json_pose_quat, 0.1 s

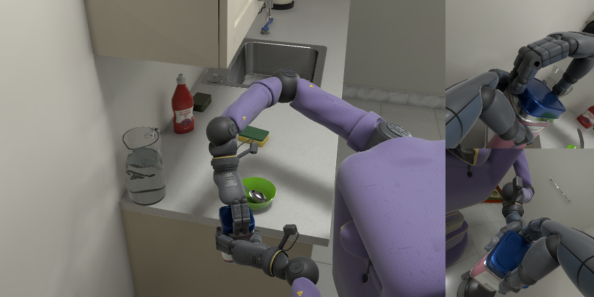R 454 -149 166, 1 1 -100, -12 99 1, 76, tips 17 -5 106, 26 87 106, 7 87 106. L 451 -139 120, 12 -95 -27, -99 -12 1, 67, tips 8 0 105, 26 -83 107, 7 -83 107. Camera 551 641 929, -7 -81 -58, -100 8 0
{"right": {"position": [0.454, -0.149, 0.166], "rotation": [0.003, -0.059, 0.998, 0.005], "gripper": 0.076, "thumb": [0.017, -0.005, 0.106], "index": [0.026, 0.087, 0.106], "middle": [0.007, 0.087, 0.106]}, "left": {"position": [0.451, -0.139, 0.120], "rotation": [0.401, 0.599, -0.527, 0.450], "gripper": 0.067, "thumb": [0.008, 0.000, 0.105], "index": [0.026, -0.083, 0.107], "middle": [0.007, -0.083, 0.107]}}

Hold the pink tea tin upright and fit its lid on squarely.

{"right": {"position": [0.454, -0.149, 0.162], "gripper": 0.061, "thumb": [0.018, 0.031, 0.105], "index": [0.026, 0.062, 0.106], "middle": [0.007, 0.074, 0.107]}, "left": {"position": [0.451, -0.139, 0.121], "gripper": 0.052, "thumb": [0.012, -0.034, 0.103], "index": [0.026, -0.056, 0.103], "middle": [0.008, -0.069, 0.107]}}
